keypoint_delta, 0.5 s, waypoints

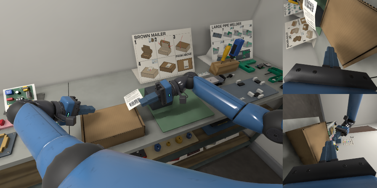R 9 411 420, -90 22 -37, -21 -97 -8, 0. L -207 440 406, 56 57 60, -39 82 -41, 0. Base. Camera 566, 0 66 75, 100 -1 0

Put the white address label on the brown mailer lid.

R434507450501509505498500504 L500500500 B500500500
